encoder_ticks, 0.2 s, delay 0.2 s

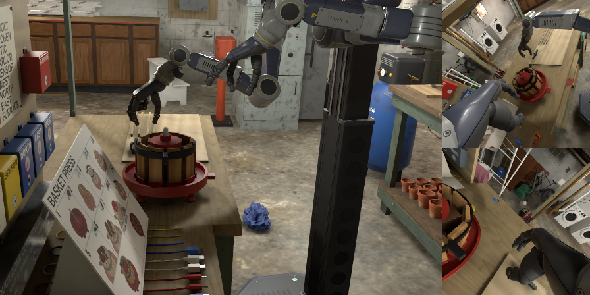R joints -54 41 60 89 -27 -72 -14, 565 -91 159, 1 1 -100, 100 5 1, 43, tips 15 18 125, 24 76 126, 7 76 126, -10 40 66, -21 39 59. L joints 97 97 -79 114 119 -65 -31, 369 304 350, -1 0 -100, -70 72 1, 66, tips 15 -31 124, 21 -81 125, 4 -145 110, -15 -129 111, -32 -113 97. Torso joints 729. Base. Camera 752 1437 621, -26 -90 -34, -96 27 4
1435,2510,2725,3062,1744,1227,1890,43,15,18,125,24,76,126,7,76,126,-10,40,66,-21,39,59,3157,3153,1154,3341,3407,1304,1696,66,15,-31,124,21,-81,125,4,-145,110,-15,-129,111,-32,-113,97,729,0,0,2048

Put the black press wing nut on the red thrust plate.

1533,2473,2772,3008,1784,1309,1860,43,15,18,125,24,76,126,7,76,126,-10,40,66,-21,39,59,3157,3152,1153,3341,3406,1304,1695,66,14,-32,125,21,-80,125,4,-145,110,-15,-129,111,-32,-113,97,730,0,0,2048
